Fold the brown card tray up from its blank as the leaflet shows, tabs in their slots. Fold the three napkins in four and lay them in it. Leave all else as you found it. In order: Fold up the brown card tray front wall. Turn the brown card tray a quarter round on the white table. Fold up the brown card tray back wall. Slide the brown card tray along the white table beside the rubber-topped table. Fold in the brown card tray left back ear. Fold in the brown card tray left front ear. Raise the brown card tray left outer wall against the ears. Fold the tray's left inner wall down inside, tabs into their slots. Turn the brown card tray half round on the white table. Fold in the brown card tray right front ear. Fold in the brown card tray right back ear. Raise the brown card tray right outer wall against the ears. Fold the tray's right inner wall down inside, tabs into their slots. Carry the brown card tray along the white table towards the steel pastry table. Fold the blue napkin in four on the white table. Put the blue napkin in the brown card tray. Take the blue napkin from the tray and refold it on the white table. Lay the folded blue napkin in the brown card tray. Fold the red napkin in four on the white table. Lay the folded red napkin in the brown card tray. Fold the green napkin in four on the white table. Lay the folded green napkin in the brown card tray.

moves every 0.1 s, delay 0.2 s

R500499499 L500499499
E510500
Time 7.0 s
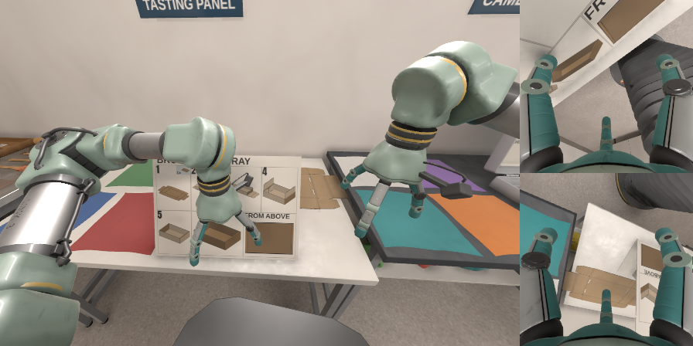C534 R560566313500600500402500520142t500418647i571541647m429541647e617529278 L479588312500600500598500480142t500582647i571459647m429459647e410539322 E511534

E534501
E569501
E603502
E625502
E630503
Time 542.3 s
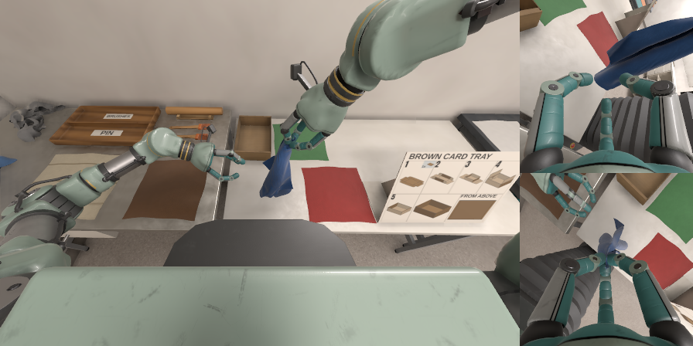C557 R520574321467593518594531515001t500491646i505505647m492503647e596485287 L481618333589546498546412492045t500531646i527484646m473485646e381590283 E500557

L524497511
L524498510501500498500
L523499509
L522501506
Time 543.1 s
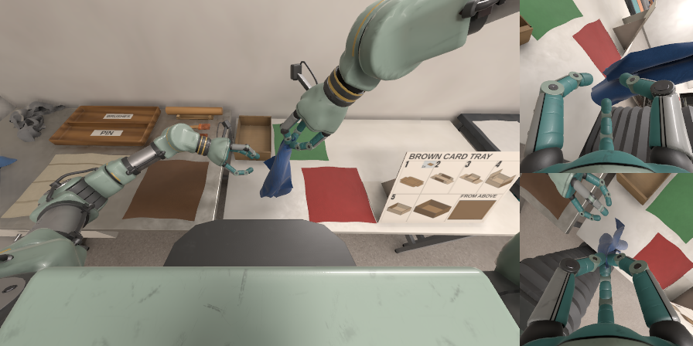C557 R520574321467593518594531515001t500491646i505505647m492503647e596485286 L494618339590544498544411492045t500531646i527484646m473485646e391593291 E500557

L521507498
L521507498
L519506498
L514504497
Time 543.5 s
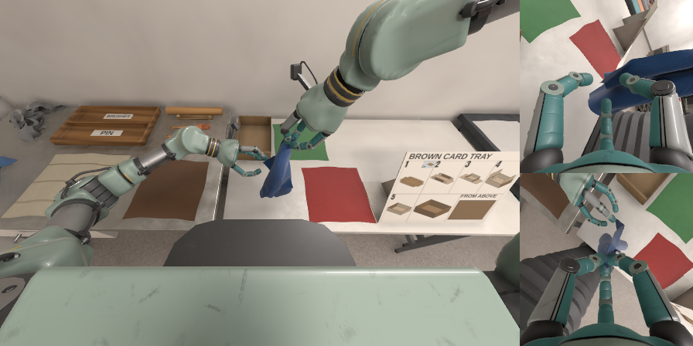C557 R520574321467593518594531515001t500491646i505505647m492503647e596485287 L501620339590544498544411492045t500531646i527484646m473485646e395595293 E500557

hold
hold
L500498499
hold
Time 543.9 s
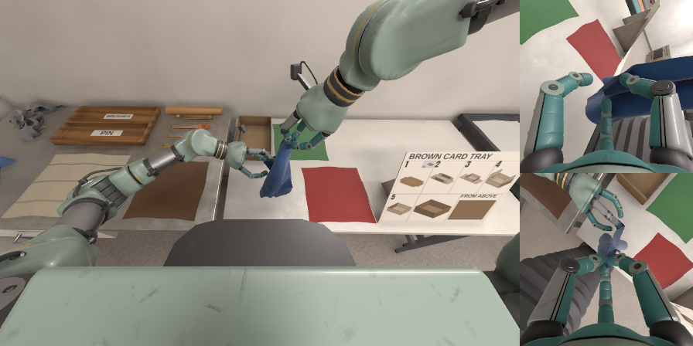C557 R520574321467593518594531515001t500491646i505505647m492503647e596485286 L506622338590544498544411492045t500531646i527484646m473485646e399597295 E500557

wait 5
Lt500496500i496502500m504502500
hold
Lt500496500m504502500
Lt500496500i496502500m504502500
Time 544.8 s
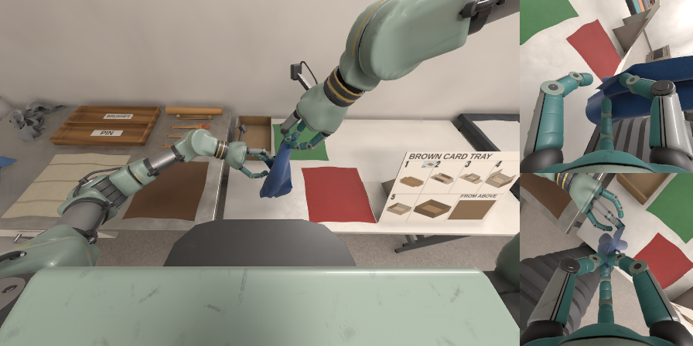C557 R520574321467593518594531515001t500491646i505505647m492503647e596485287 L506622338590544498544411492044t500530646i526485646m474485646e399597295 E500557

Lt500496500i497502500m504502500
Lt500496500i497502500m504502500
Lt500496500i496502500m504503500
Lt500496500i496502500m504503500
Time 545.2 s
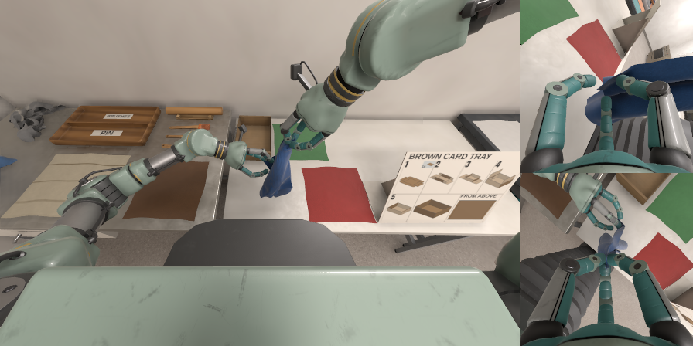C557 R520574321467593518594531515001t500491646i505505647m492503647e596485287 L506622338590544498544411492033t500524646i521487646m479487646e399597295 E500557

Lt500496500i496502500m504503500
Lt500496500i496502500m504502500
Lt500496500i496502500m504502500
Lt500496500i496503500m504502500
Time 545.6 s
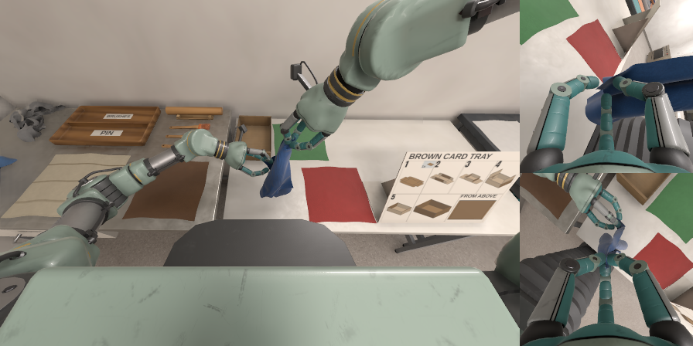C557 R520574321467593518594531515001t500491646i505505647m492503647e596485287 L506622338590544498544411492023t500519646i517490646m483491646e399597295 E500557

Lt500496500i496503500m504502500
Lt500496500i496503500m504503500
Lt500496500i496502500m504503500
Lt500496500i496502500m504503500
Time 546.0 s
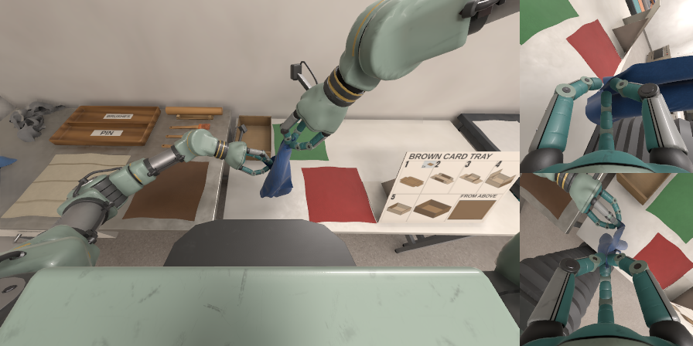C557 R520574321467593518594531515001t500491646i505505647m492503647e596485287 L506622338590544498544411492013t500514646i513492646m488493647e399597295 E500557

Lt500496500i496502500m505502500
Lt500496500i496503500m505502500
Lt500496500i495503500m505503500
Lt500495500i494503499m506503499
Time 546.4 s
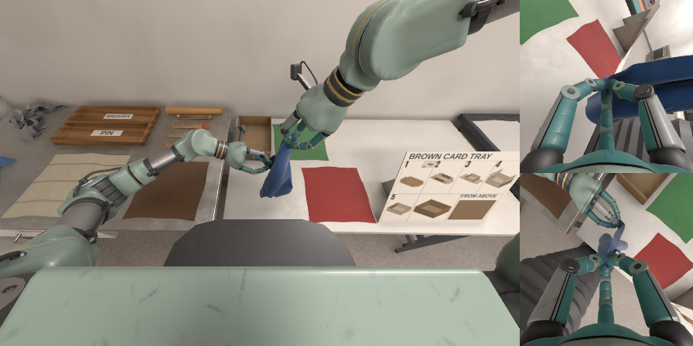C557 R520574321467593518594531515001t500491646i505505647m492503647e596485287 L506622338590544498544411492003t500509646i509495647m492496647e399597295 E500557

Lt500494500i493504499m507504499
Lt500493499i497502498m507503498
Lt500495497i492505496m507503496
Lt500489494i485509491m515507491
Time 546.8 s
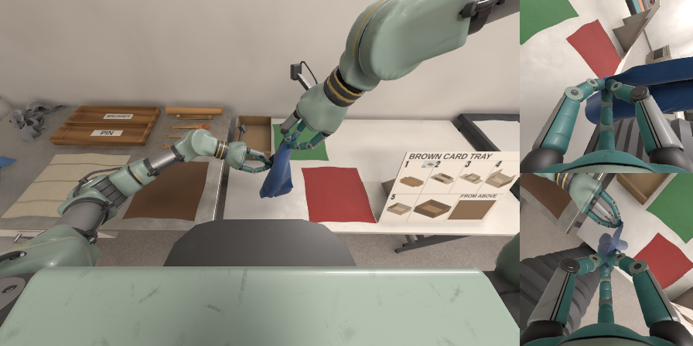C557 R520574321467593518594531515001t500491646i505505647m492503647e596485287 L506622338590544498544411492000t500508648i509495649m494497649e399597295 E500557

Lt500484491i478513486m520511486
Lt500482491i477514485m522512485
hold
hold
Lt500483490
